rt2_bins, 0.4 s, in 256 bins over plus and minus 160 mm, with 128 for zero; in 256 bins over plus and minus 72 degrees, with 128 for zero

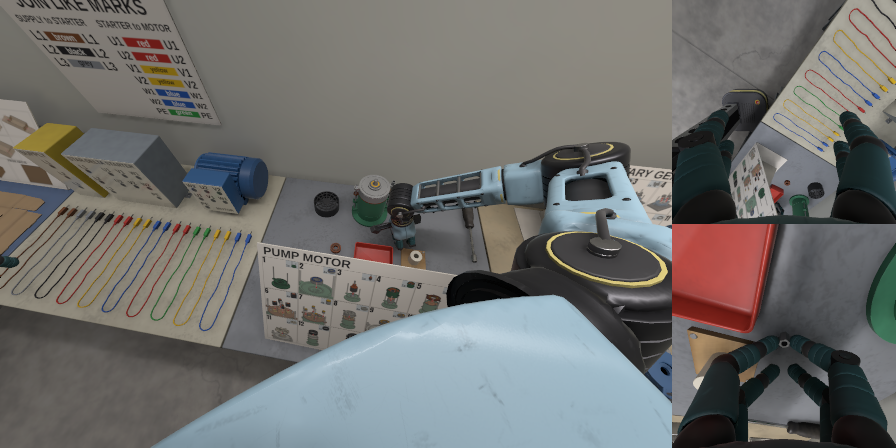R 351 -384 21, -6 -24 -97, 96 -27 0, 10, tips 18 -12 131, 19 13 131, -19 12 131, -19 -13 131. L 399 383 354, 0 0 -100, 100 0 0, 112, tips 19 66 131, 19 -66 131, -19 -66 131, -19 66 131. Base. Head -26 57. Camera 116 -30 684, 49 -24 -84, -43 -90 0

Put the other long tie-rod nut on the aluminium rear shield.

0 128 128 128 128 128 128 229 128 126 128 128 130 128 128 123 128 128 133 128 128 128 128 128 128 128 0 128 128 128 128 128 128 128 128 128 128 128 128 128 128 128 128 128
